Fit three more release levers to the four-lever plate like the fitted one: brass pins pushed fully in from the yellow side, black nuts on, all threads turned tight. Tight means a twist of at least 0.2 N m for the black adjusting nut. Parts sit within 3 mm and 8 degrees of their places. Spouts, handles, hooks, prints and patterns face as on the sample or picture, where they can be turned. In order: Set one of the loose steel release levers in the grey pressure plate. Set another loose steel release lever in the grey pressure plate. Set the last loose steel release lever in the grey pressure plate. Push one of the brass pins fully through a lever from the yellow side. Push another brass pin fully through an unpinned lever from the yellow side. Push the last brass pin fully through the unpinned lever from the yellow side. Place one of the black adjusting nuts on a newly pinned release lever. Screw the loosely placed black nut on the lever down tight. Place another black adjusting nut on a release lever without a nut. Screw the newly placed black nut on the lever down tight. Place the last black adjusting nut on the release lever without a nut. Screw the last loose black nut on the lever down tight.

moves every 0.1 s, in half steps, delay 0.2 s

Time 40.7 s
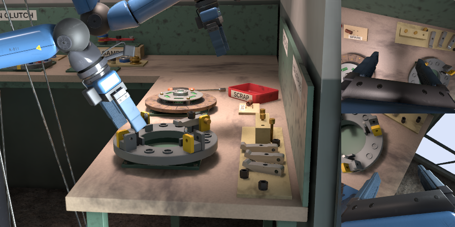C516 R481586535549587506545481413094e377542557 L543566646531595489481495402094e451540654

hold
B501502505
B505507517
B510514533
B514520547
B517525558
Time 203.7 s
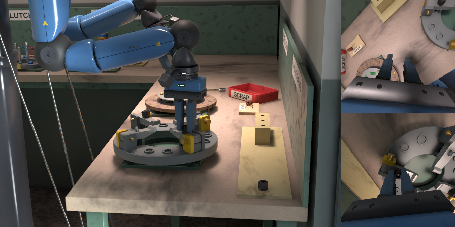C516 R512601573500600500409500542018e433551579 L509583656539591485419527448030e413550691

R502500499500618500500
R503500496500618500500
R503500496500618500500
R503500496500618500500
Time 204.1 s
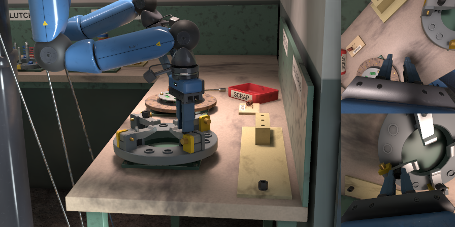C516 R512601573500600500472500596018e433551579 L509583656539591485419527448030e413550691

R503500496500618500500
R503500496500618500500
R503500496500618500500
R503500496500618500500
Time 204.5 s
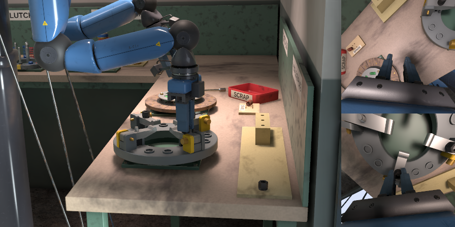C516 R512601573500600500557500582018e433551579 L509583656539591485419527448030e413550691

R503500496500612500500
R503500496500586500500
R503500496500558500500
R503500496500546500500
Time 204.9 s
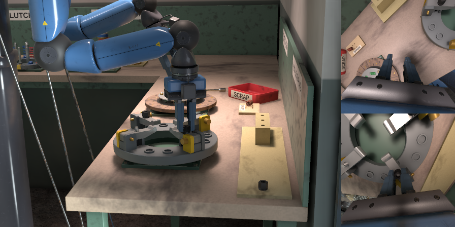C516 R512601573500600500599500513018e433551579 L509583656539591485419527448030e413550691

R503500496500544500500
R503500496500542500500
R503500496500542500500
R501500497500542500500
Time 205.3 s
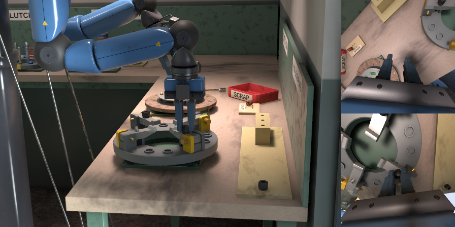C516 R512601573500600500598500479018e433551579 L509583656539591485419527448030e413550691

R501500497500542500500
R501500497500544500500
R501500497500544500500
R501500497500544500500
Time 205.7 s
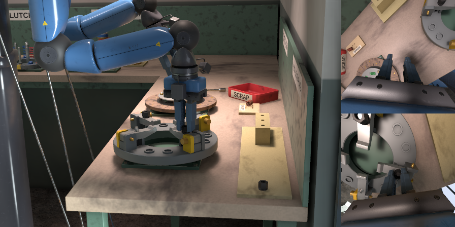C516 R512601573500600500589500454018e432551579 L509583656539591485419527448030e413550691

R501500497500544500500
R500500500500490500500
hold
hold
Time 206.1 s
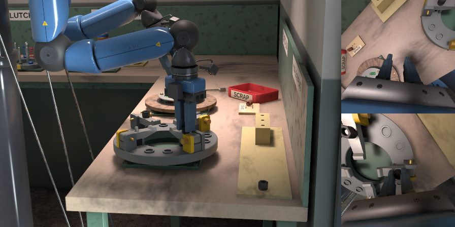C516 R512601573500600500573500431018e433551579 L509583656539591485419527448030e413550691

hold
hold
R500500500500516500500
R500500500500532500500
R500500500500528500500
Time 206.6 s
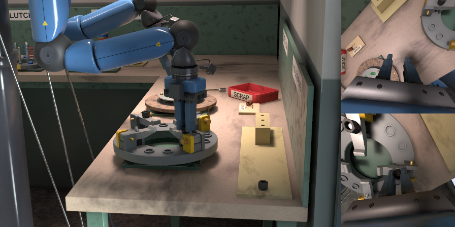C516 R512601573500600500578500437018e432551579 L509583656539591485419527448030e413550691

hold
R500500500500508500500
hold
R499500498500506500514
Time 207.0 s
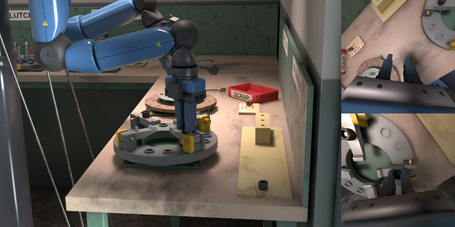C516 R512601573500600500569500428018e432551579 L509583656539591485419527448030e413550691

hold
hold
R500500500
hold
hold
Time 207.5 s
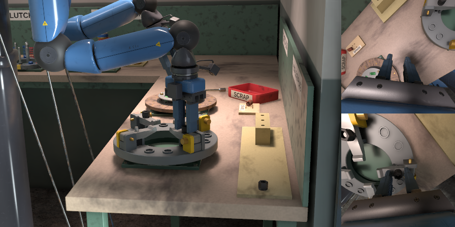C516 R512601573500600500568500427032e432551579 L509583656539591485419526448030e413550691

R500482500
R503468496500498500500
R517468482500484500500
R536478461500466500500
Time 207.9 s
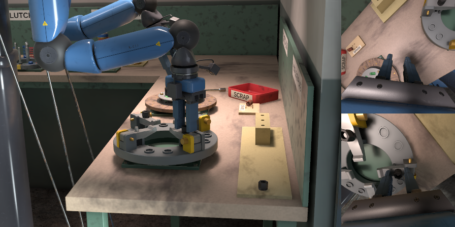C516 R512601573500600500567500426032e433551579 L509583656539591485419527448030e413550691

R553496442500452500500
R564514429500444500500
R569524425498442501500
R567530426498442501500
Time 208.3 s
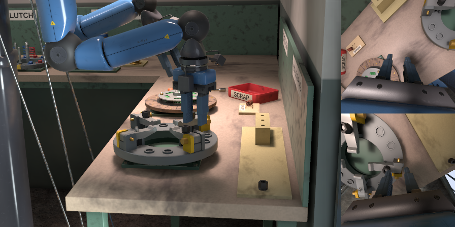C516 R519595566500600501583500444032e441550578 L509583656539591485419527448030e413550691

R567532426499440498500
R565534427499440498500
R563538428499440498500
R563540430499442498500
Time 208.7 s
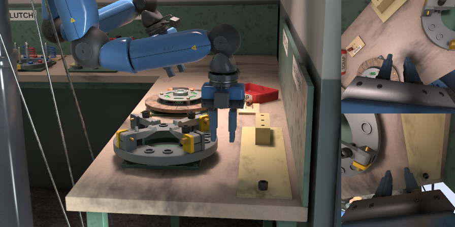C516 R535602549500600501599500486032e458547572 L509583656539591485419527448030e413550691

R556538439499448498500
R548534450497456499500
R533528464497468499500
R517518482500480500500
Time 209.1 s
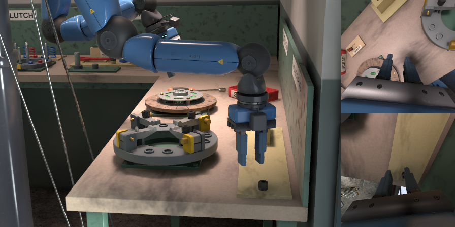C516 R548610534500600501596500528032e475540563 L509583656539591485419527448030e413550691

R507510492500490500500
hold
hold
hold
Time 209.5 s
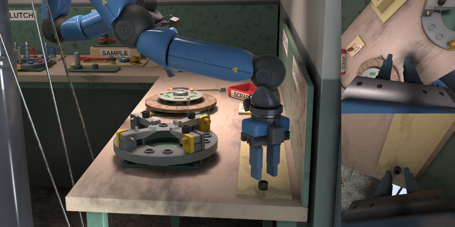C516 R553615529499600500590500544032e483534559 L509583656539591485419526448030e413550691

R498504501
R497510499
R496516497
R498520496
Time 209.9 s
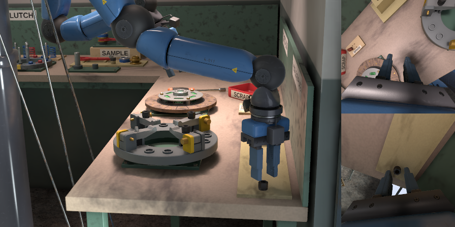C516 R553615529500600500589500545032e483534559 L509583656539591485419527448030e413550691

R499518498
R500512500
R499506503
hold
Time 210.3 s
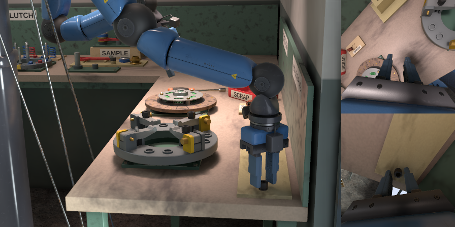C516 R553619528500600500590500545032e484533558 L509583656539591485419527448030e413550691

R500500500
R499500498499500498468
hold
hold
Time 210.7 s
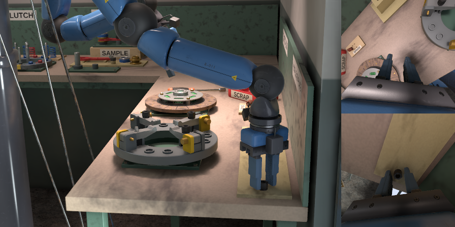C516 R553620528500600500589500545032e484533558 L509583656539591485419527448030e413550691

R500500500
hold
hold
hold
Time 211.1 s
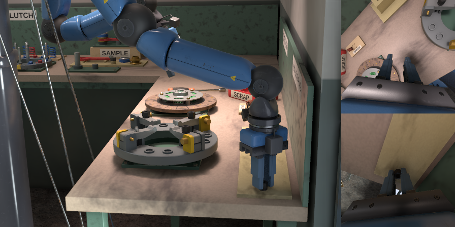C516 R553620528500600500589500545018e484533558 L509583656539591485419527448030e413550691

hold
R500486500
R499470503500496500500
R490458507500476500500
R477454517501454502500
R462458527501430502500
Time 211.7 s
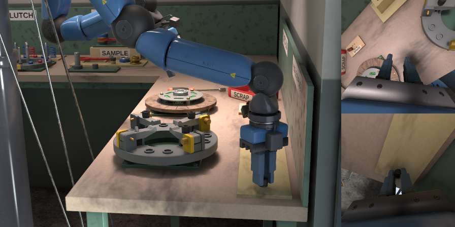C516 R553617528500600500589500546018e482534559 L509583656539591485419526448030e413550691

R449462536500412500500
R438468542500404500500
R437470543501402502500
R436474546501400502500
